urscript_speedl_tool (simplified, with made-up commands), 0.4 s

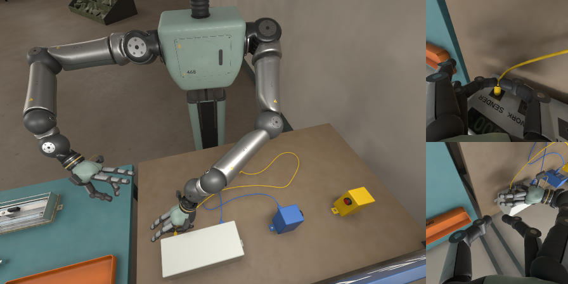R -375 620 279, 58 71 -39, 81 -50 29, 17, tips 0 -19 145, 23 102 129, 0 17 146, -23 101 130. L -175 775 197, -42 85 -32, 86 49 16, 0, tips 0 12 130, 23 -78 145, 0 -6 130, -23 -77 146. Base. Camera 1643, -3 78 63, 100 4 0

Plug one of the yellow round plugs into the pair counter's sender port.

right: speedl(in_tool([0.000, 0.000, 0.000, 0.00, 0.00, 0.00]), a=5)
right: rq_move(219)
right: set_thumb([0.000, 0.000, 0.000])
right: set_index([0.000, 0.000, 0.000])
right: set_middle([0.000, 0.000, 0.000])
right: set_ring([0.000, 0.000, 0.000])
left: speedl(in_tool([-0.011, 0.002, 0.006, 0.00, 0.00, 0.00]), a=5)
left: rq_move(255)
left: set_thumb([0.000, -0.003, -0.002])
left: set_index([0.000, 0.000, 0.000])
left: set_middle([0.000, 0.005, -0.002])
left: set_ring([0.000, 0.000, 0.000])
set_base([0.000, 0.000, 0.000])
